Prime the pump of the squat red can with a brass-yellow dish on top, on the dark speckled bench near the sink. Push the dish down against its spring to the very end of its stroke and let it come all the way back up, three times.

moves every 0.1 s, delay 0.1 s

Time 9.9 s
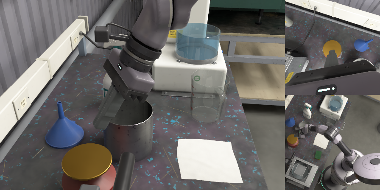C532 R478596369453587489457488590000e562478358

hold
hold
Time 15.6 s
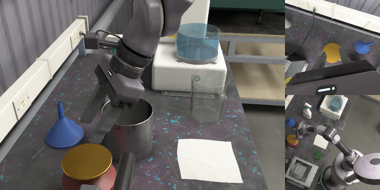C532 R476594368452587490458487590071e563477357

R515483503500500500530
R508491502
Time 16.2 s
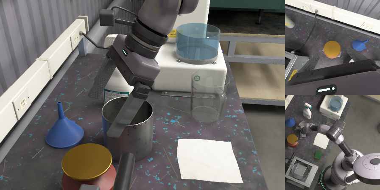C532 R481587370452587490458487590110e567472357

hold
hold
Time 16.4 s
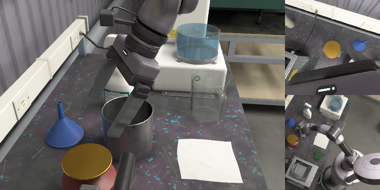C532 R481587370452587490458487590110e567472357

hold
hold
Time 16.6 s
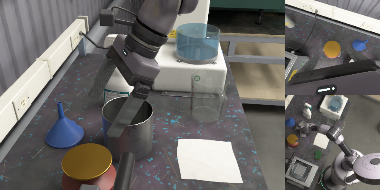C532 R481587370452587490458487590110e567472357

hold
hold
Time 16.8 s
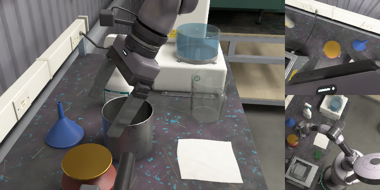C532 R481587370452587490458487590110e567472357

hold
hold
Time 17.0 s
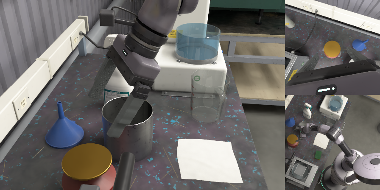C532 R481587370452587490458487590110e567472357

done
